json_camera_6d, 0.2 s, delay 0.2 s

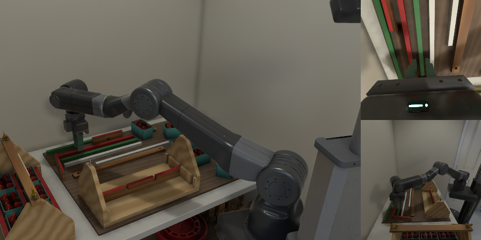R -386 98 1474, -5 89 45, 57 39 -72, 23. Base. Camera 834, 5 -89 -45
{"arm": {"position": [-0.386, 0.098, 1.474], "rotation": [0.818, -0.224, 0.530, 0.573, 0.394, -0.718], "gripper": 0.023}, "base": [0.000, 0.000, 0.000]}

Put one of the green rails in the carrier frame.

{"arm": {"position": [-0.386, 0.109, 1.478], "rotation": [0.821, -0.221, 0.527, 0.569, 0.399, -0.719], "gripper": 0.023}, "base": [0.000, 0.000, 0.000]}
